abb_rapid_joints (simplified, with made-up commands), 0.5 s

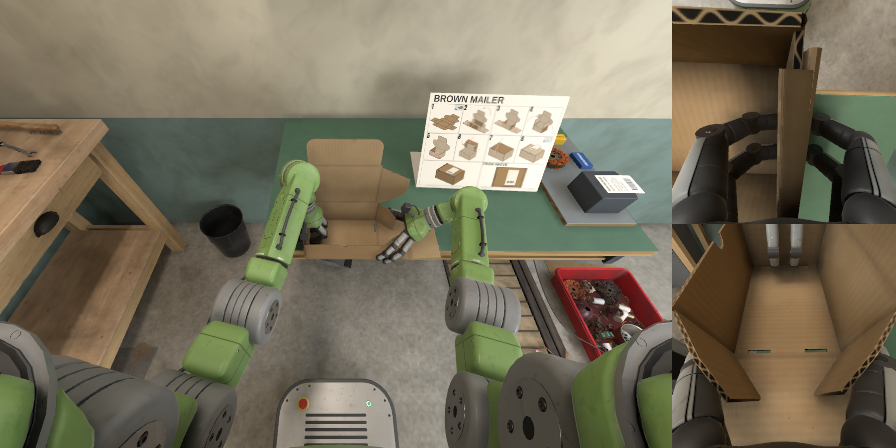R joints 16 5 58 22 92 -122 28, 547 -136 21, 1 79 -62, 100 -1 1, 126, tips 19 -78 145, 18 87 140, -18 81 142, -18 -74 145. L joints -14 6 53 43 46 -129 -30, 553 82 7, -1 0 -100, 0 100 0, 5, tips 19 12 129, 18 -9 129, -18 -9 129, -18 11 130. Torso joints 666. Base. Head 0 54. Camera 106 -1 703, 58 0 -81, 0 -100 0
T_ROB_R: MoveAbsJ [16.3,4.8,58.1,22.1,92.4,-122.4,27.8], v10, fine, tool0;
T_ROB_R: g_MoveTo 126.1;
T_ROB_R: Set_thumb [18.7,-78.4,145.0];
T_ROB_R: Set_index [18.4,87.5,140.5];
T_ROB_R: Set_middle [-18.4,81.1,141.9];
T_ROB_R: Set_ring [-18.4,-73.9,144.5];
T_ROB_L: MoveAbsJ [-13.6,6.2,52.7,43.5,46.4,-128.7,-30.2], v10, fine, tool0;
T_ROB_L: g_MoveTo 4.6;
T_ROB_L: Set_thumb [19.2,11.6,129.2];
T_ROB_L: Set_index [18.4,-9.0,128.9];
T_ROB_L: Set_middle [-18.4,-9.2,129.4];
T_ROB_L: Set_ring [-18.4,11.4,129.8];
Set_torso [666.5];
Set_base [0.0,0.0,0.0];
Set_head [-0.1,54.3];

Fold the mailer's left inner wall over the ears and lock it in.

T_ROB_R: MoveAbsJ [16.1,5.6,57.4,21.6,92.1,-122.4,28.0], v10, fine, tool0;
T_ROB_R: Set_thumb [18.8,-76.6,145.8];
T_ROB_R: Set_index [18.4,82.7,143.3];
T_ROB_R: Set_middle [-18.4,70.6,146.1];
T_ROB_R: Set_ring [-18.4,-64.4,147.6];
T_ROB_L: MoveAbsJ [-14.0,6.7,51.2,43.5,44.6,-127.2,-30.9], v20, fine, tool0;
T_ROB_L: g_MoveTo 0.0;
T_ROB_L: Set_thumb [18.3,8.1,127.2];
T_ROB_L: Set_index [18.4,-3.4,126.5];
T_ROB_L: Set_middle [-18.4,-2.7,126.1];
T_ROB_L: Set_ring [-18.4,1.9,125.4];
Set_base [0.0,0.1,0.0];
